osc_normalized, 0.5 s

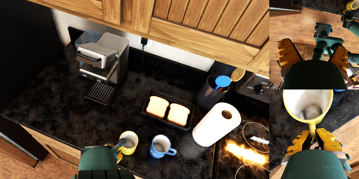R 498 -44 55, 44 -21 -87, -44 -90 0, 4. L 369 283 552, 0 0 -100, 0 -100 0, 87. Camera 310 -134 820, 56 14 -81, 36 -93 9

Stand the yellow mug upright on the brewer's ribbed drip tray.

[0.083, 0.141, 0.317, -0.058, -0.111, 0.074, 1.00, 0.000, 0.000, 0.000, 0.000, 0.000, 0.000, -1.00]
